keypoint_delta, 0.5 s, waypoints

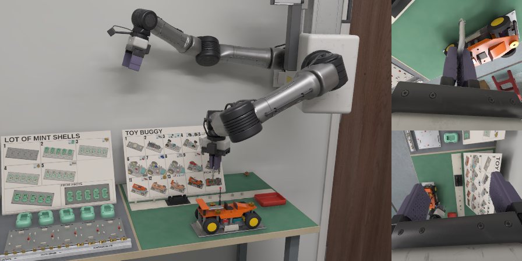R -236 163 1558, -29 95 -12, -37 0 93, 94. L 83 520 1489, -1 100 0, 89 1 -45, 6. Base. Camera 1496, 1 25 97, 100 -2 0

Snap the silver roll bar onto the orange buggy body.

R500500500499500499501500500 L543518393499499513505500486 B501500500
